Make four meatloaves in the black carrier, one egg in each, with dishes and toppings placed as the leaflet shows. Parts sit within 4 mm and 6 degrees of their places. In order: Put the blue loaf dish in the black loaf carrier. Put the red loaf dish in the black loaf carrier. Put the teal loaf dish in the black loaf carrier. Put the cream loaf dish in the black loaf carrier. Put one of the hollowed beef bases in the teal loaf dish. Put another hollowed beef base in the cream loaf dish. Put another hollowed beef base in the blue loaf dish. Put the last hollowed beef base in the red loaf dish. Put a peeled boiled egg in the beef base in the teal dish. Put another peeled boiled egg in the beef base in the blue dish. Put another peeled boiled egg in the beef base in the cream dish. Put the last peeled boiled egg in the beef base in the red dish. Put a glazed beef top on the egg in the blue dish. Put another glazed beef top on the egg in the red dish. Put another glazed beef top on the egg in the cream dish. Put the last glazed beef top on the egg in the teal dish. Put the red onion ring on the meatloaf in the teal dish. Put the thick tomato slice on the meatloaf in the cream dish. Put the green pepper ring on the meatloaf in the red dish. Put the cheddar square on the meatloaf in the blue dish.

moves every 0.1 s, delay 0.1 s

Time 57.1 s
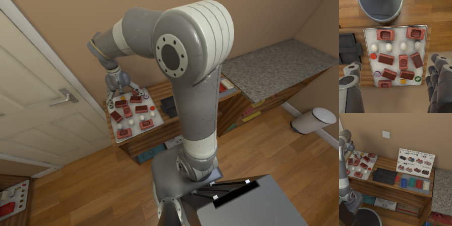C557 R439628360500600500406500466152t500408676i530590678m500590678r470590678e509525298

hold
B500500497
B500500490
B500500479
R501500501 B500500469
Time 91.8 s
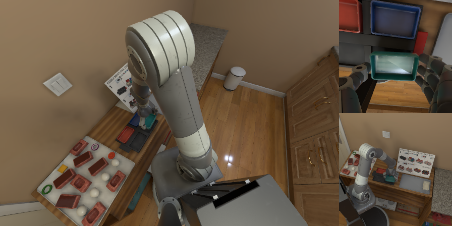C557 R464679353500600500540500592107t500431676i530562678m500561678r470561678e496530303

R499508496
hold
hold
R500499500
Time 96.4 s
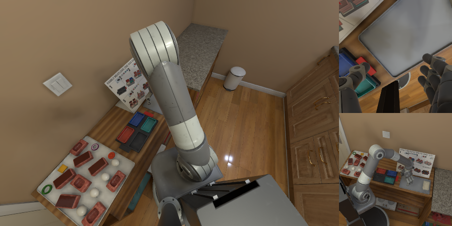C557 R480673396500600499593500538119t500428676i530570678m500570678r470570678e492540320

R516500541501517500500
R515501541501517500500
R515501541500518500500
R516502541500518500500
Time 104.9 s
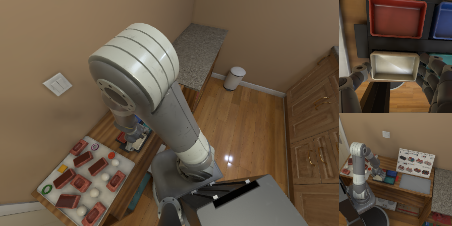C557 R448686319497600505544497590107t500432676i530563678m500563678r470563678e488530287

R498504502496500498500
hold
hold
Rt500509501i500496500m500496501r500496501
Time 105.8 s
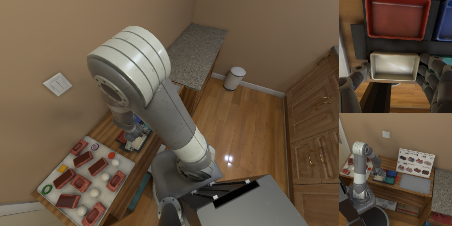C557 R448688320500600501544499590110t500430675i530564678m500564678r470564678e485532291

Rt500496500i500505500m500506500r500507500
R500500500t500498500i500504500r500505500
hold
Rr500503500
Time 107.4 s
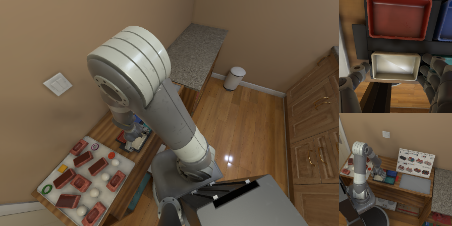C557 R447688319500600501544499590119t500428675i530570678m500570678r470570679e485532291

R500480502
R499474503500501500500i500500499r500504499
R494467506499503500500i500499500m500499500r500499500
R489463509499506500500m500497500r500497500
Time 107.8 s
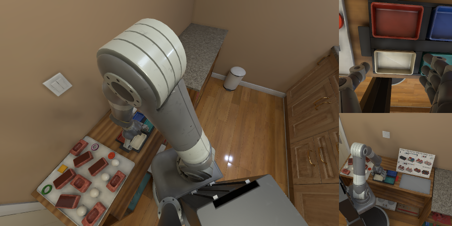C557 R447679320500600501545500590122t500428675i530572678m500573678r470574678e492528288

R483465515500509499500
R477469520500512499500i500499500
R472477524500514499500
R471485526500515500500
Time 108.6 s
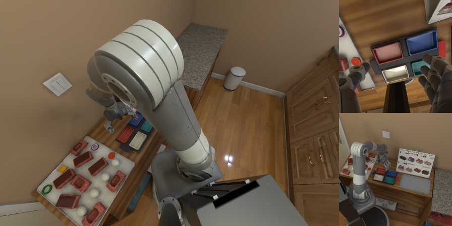C557 R428660337500600500574500568119t500428675i530570678m500571678r470571678e489530289

R491512509501505501500
R496510503
R499506500
R500502500500500500500
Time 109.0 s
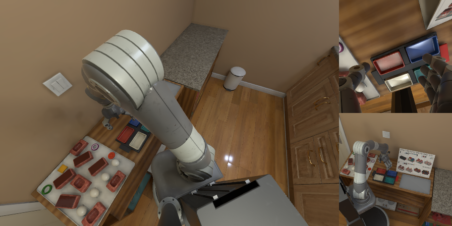C557 R423664341500600500579500561119t500428675i530570678m500571678r470571678e482534292

hold
hold
hold
B500500506
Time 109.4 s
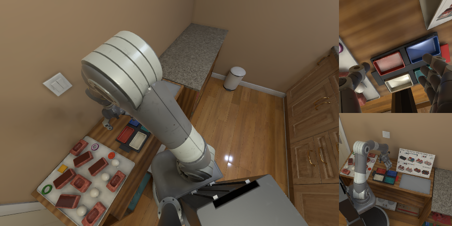C557 R423665342500600500579500561119t500428675i530570678m500571678r470571678e481534292

B500500516
B500500527
B500500537
R499500499 B500500547
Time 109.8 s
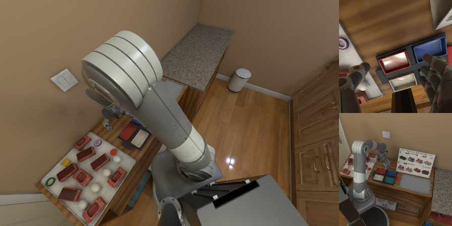C557 R423665341500600500579500561119t500428675i530570678m500571678r470571678e482534293

B500500555
B500500562
B500500568
B501500573
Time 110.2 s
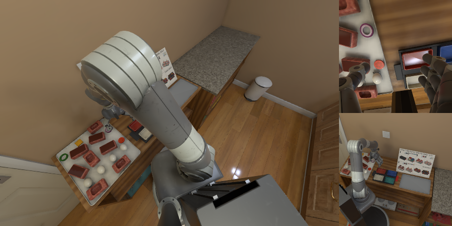C557 R422665341500600500579500561119t500428675i530570678m500571678r470571678e482534293

R500500499 B501500576
B500500577
B500500576
B500500574
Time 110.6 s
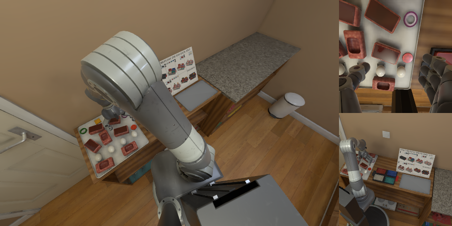C557 R422665341500600500579500561119t500428675i530570678m500571678r470571678e482534294

B501500571
B501500566
B500500559
B500500551
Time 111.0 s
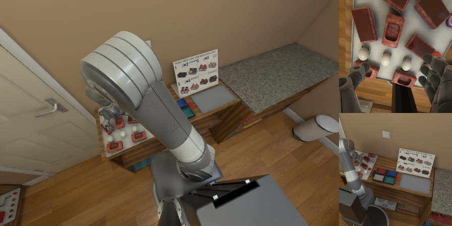C557 R422665341500600500579500561119t500428675i530570678m500571678r470571678e482534293

R501499501 B500500542
B500500533
B501500522
B501500511
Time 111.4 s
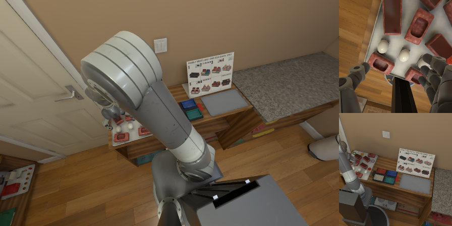C557 R423665341500600500579499561119t500428675i530570678m500570678r470571678e482534293

R501500502
hold
hold
hold
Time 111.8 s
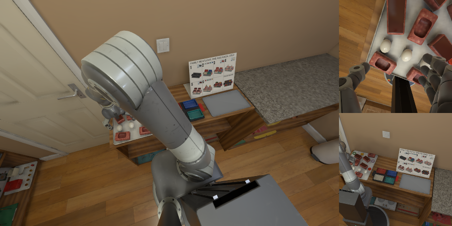C557 R423665342500600500579500561119t500428675i530570678m500570678r470571678e481534292

R500494502500501500500t500504500i500494500m500495500r500494500
R500488506500502500500t500511500i500487500m500488500r500487500
R500487514500504500500m500488500r500487500
R500489523500507500500t500509500i500487500m500487500r500487500
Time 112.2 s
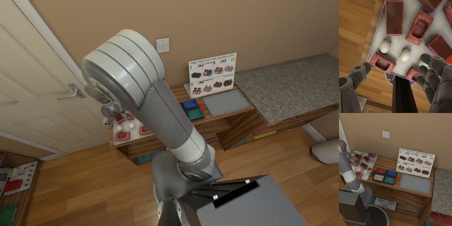C557 R423663343500600500580500560112t500431675i530565678m500566678r470566678e482533292

R500493529499509500500t500506500i500488500m500488500r500487500
R500497533500510500500t500505500i500488500m500488500r500487500
R499503533500510500500t500507500i500489500m500488500r500488500
R499508531500509500500t500509500i500495500m500495500r500495500
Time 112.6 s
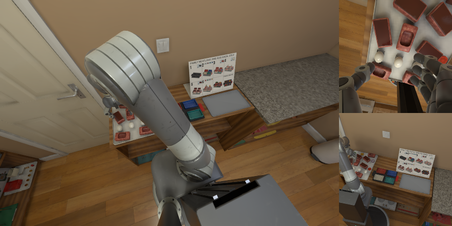C557 R423659357500600500588500547086t500440676i530548678m500549678r470548678e480536296

R500512531501509500500t500510500i500495500m500495500r500496500
R500516529501509501500t500512500m500497500
R500521524500507501500t500502500i500498500m500498500
R500525520500506500500t500504500i500496500m500495500r500496500
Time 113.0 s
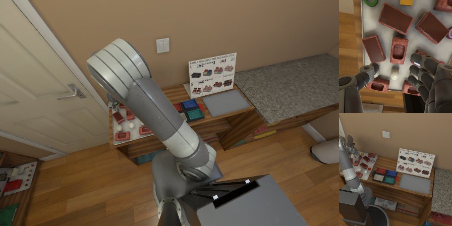C557 R422666370500600500594500535069t500451676i530543678m500543678r470543678e474542304

R499526514501504500500t500500501i500500501m500500501r500500501
R500524508501503501500t500505500i500498500m500498500r500499500
R500519503t500503500i500501500m500501500r500501500
R501513501i500499500m500499500r500499500
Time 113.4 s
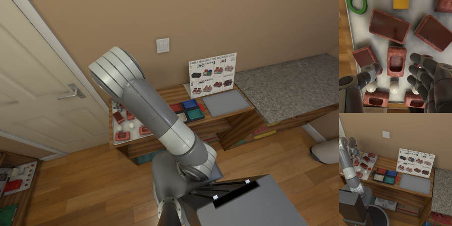C557 R423677375500600500596500529065t500453676i530541678m500542678r470542678e469549310

R500506501t500502500i500501500m500501500r500501500
R500502500
hold
hold
R500504500
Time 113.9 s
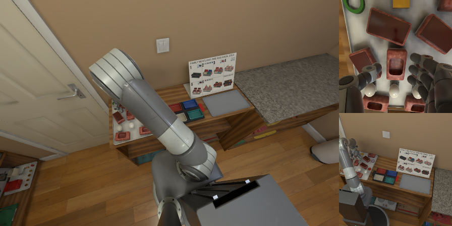C557 R422680376500600500596500529063t500455676i530542678m500542678r470542678e467551311

R500510501
R500514501
R500514501
R501511500
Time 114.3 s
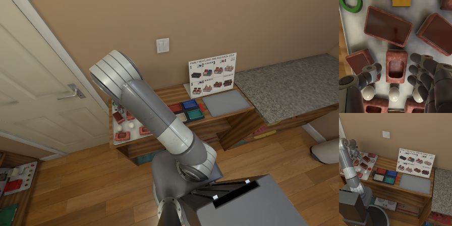C557 R422683376500600500596500529063t500455676i530542678m500542678r470542678e466552312

R501507500
hold
hold
hold
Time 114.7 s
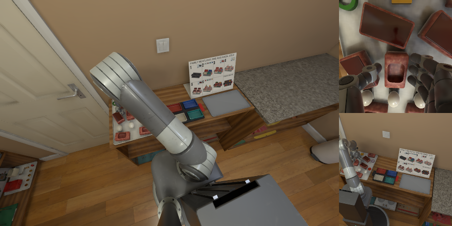C557 R422687376500600500596500529063t500455676i530542678m500542678r470542678e465554314

Rt500505500i500495500m500495500r500495500
hold
R500500500t500505500i500495500m500495500r500495500
Rt500505500i500495500m500495500r500495500
Rt500505500i500495500m500495500r500495500
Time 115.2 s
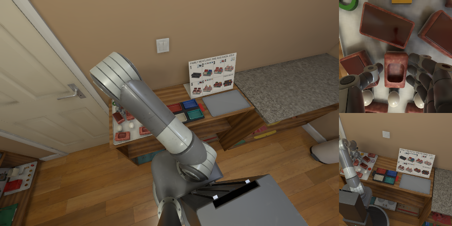C557 R422687376500600500596500529055t500459676i530538678m500538678r470538678e465554313

Rt500501500i500494500m500495500r500495500
Rt500503499i500499499m500499499r500499499
Rt500507498i500498499m500498499r500498499
Rt500511498i500497499m500497499r500497499
Ri500496499m500496499
R500497500t500510498i500495499m500495499r500495499
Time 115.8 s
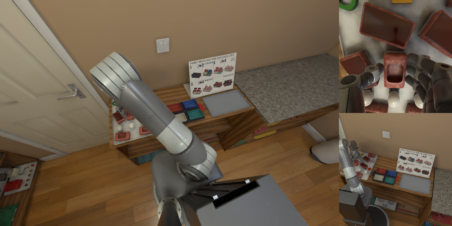C557 R422687376500600500596500529050t500462676i530535678m500536678r470536678e465554313

R500491500i500494499m500494499
R502484500r500494499
R506478500500499500500
R515476499500495499500
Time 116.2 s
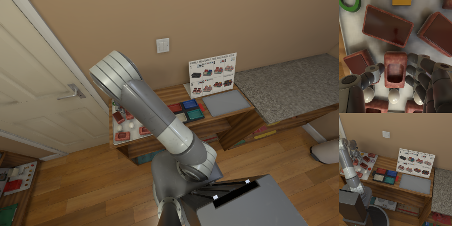C557 R423683376500600500596500529049t500463676i530535678m500535678r470535678e466552312

R526477499500490499500
R537480499500487500500
R546483499499484500500
R550486498499482500500
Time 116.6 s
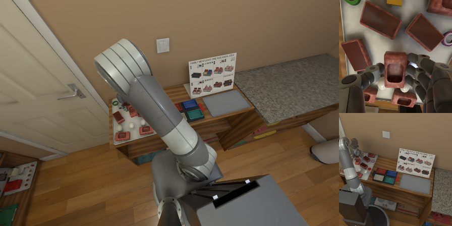C557 R433673375500600501591500542049t500463676i530535678m500535678r470535678e476543310

R549489497500482500500
R549492497500483499500
R549494498499483499500
R549495498499482499500
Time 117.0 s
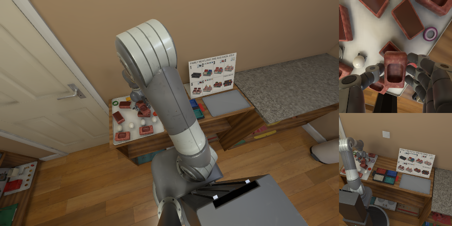C557 R455668374499600501576500565049t500463676i530535678m500535678r470535678e490534308

R550496498500482499500
R550497498500483499500
R549498498499483499500
R549499498499483499500
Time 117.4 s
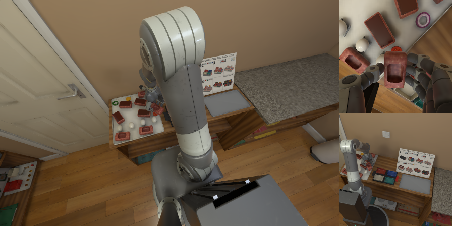C557 R478667373500600501555500583049t500463676i530535678m500535678r470535678e503529306

R550499498500483499500
R550500498500483500500
R549501498499482500500
R549502498500482499500
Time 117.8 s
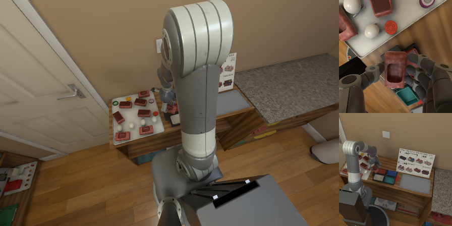C557 R500667372499600500531500595049t500463676i530535678m500535678r470535678e512527304

R549503498500483499500
R549505497500483499500
R549507498500482499500
R547508498500483499500
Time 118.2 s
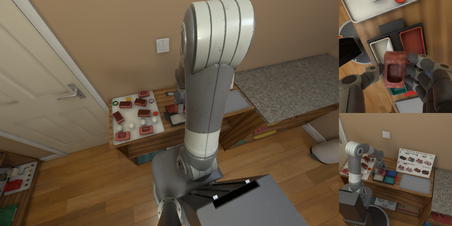C557 R522668371499600500504500600049t500463676i530535678m500535678r470535678e520526305

R544509498500485499500
R537511498500487499500
R529512499500489499500
R520513499500493499500
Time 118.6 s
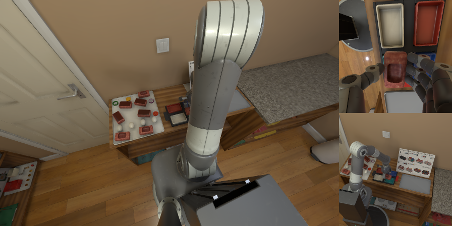C557 R541673370500600500480500598049t500463676i530535678m500535678r470535678e526527309

R511512500500496500500
R505509499
R502503500
hold
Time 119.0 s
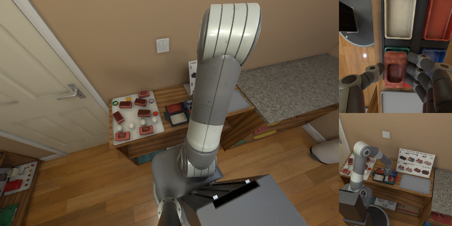C557 R547678370500600500472500596049t500463676i530535678m500535678r470535678e528530314

R500499500500500499500
hold
hold
R501504502
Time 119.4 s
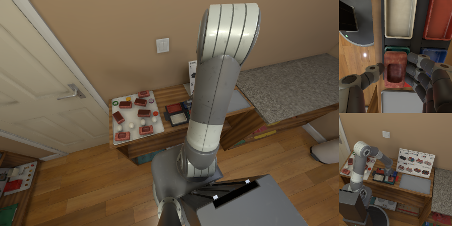C557 R547678370500600500472500596049t500463676i530535678m500535678r470535678e528530314

R501508504500499500500
R501510504
R500511502
R500509500
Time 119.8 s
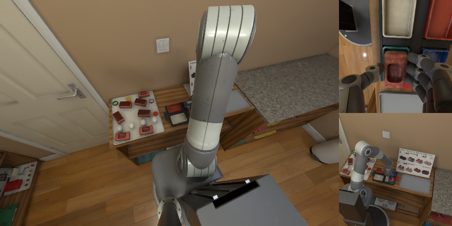C557 R548681371500600500471500596049t500463676i530535678m500535678r470535678e528531318

R500505500
hold
R500500499
hold
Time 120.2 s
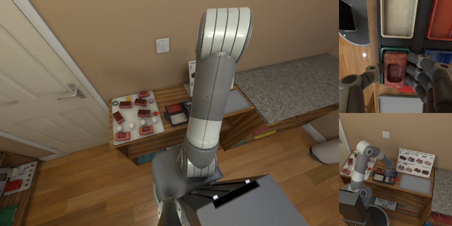C557 R548684371500600500471500596049t500463676i530535678m500535678r470535678e529533320

hold
R500500500t500505499i500497500m500497500r500498500
R500500500500501500500t500501500i500500501m500499500r500499500
Rt500498500i500502500m500502500r500501500
Rt500497500i500503500m500503500r500503500
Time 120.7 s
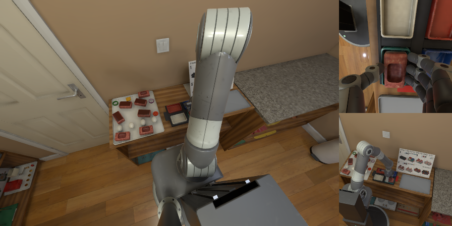C557 R548684371500600500472500596050t500462676i530536679m500536678r470536678e529533320

Rt500496500i500504500m500504500r500504500
Rt500495500i500505500m500505500r500505500
hold
Rr500503500
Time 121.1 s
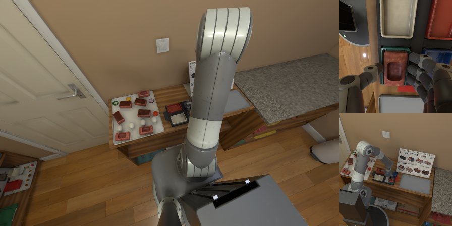C557 R548684371500600500472500596059t500458676i530540679m500540678r470540678e529533320

hold
hold
R500493500t500496500i500504500m500504500r500504500
R498486499t500488500i500512500m500513500r500512500
R490483496500497500500t500480500i500520500m500520500r500520500
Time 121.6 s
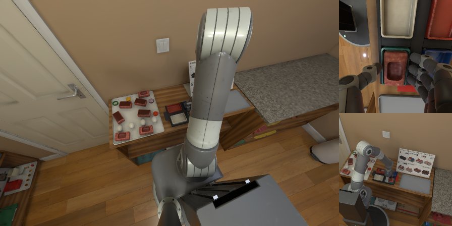C557 R548683371500600500472500596063t500456676i530542678m500542678r470542678e529532319

R481483493500494500500t500481500i500518500m500518500r500518500
R470485490500490500500
R461487486500488500500
R455490485500486500500
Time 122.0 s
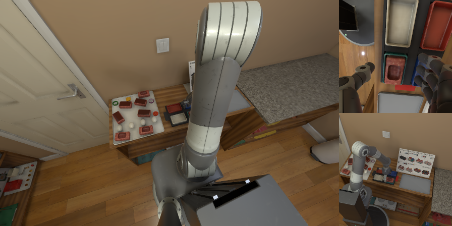C557 R540676368500600500463500593101t500437676i530561679m500561678r470562678e526528310

R453492484499485500500
R452494483499485500500
R451495483500485501500
R451496483500485501500
